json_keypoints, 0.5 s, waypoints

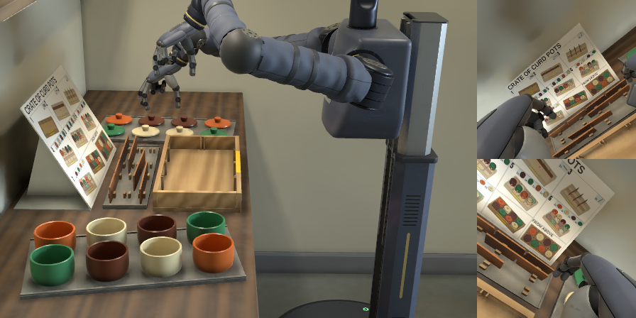R 589 -169 154, -6 0 -100, 100 2 -6, 74, tips 15 1 124, 24 89 125, 6 93 125, -10 40 66, -21 39 60. L 533 37 309, -3 0 -100, -100 0 3, 52, tips 15 0 124, 16 -92 125, 6 -44 74, -10 -41 66, -21 -39 60. Base. Camera 374 1789 762, -1 -93 -37, -100 0 2
{"right": {"points": [595.9, -169.8, 273.6, 541.9, -170.3, 156.6, 635.8, -168.4, 151.0], "thumb": [15.1, 1.4, 124.4], "index": [23.7, 88.6, 125.2], "middle": [5.8, 92.5, 125.3], "ring": [-9.8, 39.9, 66.1], "little": [-21.2, 38.9, 59.6]}, "left": {"points": [535.9, 36.9, 429.2, 496.5, 37.0, 310.2, 568.8, 36.9, 308.3], "thumb": [15.4, -0.5, 124.4], "index": [15.5, -91.9, 125.4], "middle": [6.1, -43.7, 74.0], "ring": [-9.7, -40.5, 66.4], "little": [-21.5, -39.0, 59.7]}, "base": [0.0, 0.0, 0.000]}

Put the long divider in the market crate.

{"right": {"points": [712.2, -138.8, 210.9, 659.5, -140.5, 100.1, 709.1, -138.9, 88.3], "thumb": [15.0, 23.3, 124.4], "index": [23.8, 64.4, 125.3], "middle": [6.8, 68.9, 125.4], "ring": [-10.3, 39.7, 66.4], "little": [-20.7, 38.6, 59.3]}, "left": {"points": [616.7, 89.6, 348.9, 580.7, 88.7, 232.6, 621.3, 89.2, 227.2], "thumb": [15.3, -22.0, 124.5], "index": [15.5, -68.4, 125.5], "middle": [6.1, -43.7, 73.9], "ring": [-9.7, -40.6, 66.2], "little": [-21.4, -38.9, 59.7]}}
